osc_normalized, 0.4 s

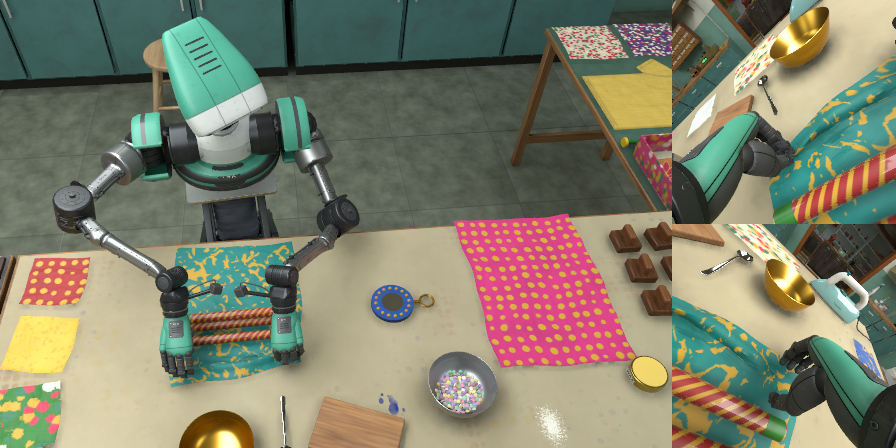R 655 -157 886, 2 0 -100, 100 -9 2, 45, tips 15 17 125, 21 77 125, 4 77 125, -13 78 122, -28 80 109. L 683 69 875, 2 0 -100, -99 11 -2, 0, tips 15 -39 125, 22 -50 126, 5 -49 126, -13 -47 122, -28 -48 109. Base. Camera 1478 26 2270, -65 14 -75, 20 98 1

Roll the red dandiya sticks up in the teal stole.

[0.049, -0.003, -0.001, 0.002, 0.053, 0.000, 0.05, 0.000, 0.000, 0.000, 0.000, 0.000, 0.000, 0.000, 0.000, 0.000, 0.000, 0.000, 0.000, 0.000, 0.000, 0.000, 0.000, 0.000, 0.000, 0.000, 0.000, 0.000, 1.00, 0.000, 0.000, 0.000, 0.000, 0.000, 0.000, 0.000, 0.000, 0.000, 0.000, 0.000, 0.000, 0.000, 0.000, 0.000, 0.000, 0.000, 0.000]
